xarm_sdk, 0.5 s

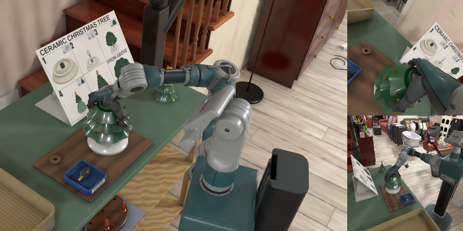R 447 -343 142, -5 -3 -100, 94 -33 -3, 96, tips 15 -17 120, 21 116 118, 4 118 118, -13 115 117, -28 110 98. Camera 84 654 1075, 10 -75 -65, -97 -23 11
arm.set_servo_cartesian([447.0, -343.0, 141.9, -178.0, 2.7, 71.0])
arm.set_gripper_position(850)
arm.move_thumb(15.1, -16.6, 120.0)
arm.move_index(21.2, 115.6, 117.8)
arm.move_middle(4.2, 117.5, 117.8)
arm.move_ring(-13.0, 115.3, 117.2)
arm.move_little(-28.2, 110.1, 98.3)

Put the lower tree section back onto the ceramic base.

arm.set_servo_cartesian([446.1, -340.7, 110.9, -178.1, 2.8, 71.0])
arm.move_thumb(12.8, 16.7, 124.5)
arm.move_index(20.3, 100.3, 122.9)
arm.move_middle(3.2, 109.5, 119.8)
arm.move_ring(-10.0, 105.3, 120.2)
arm.move_little(-28.2, 110.1, 98.6)
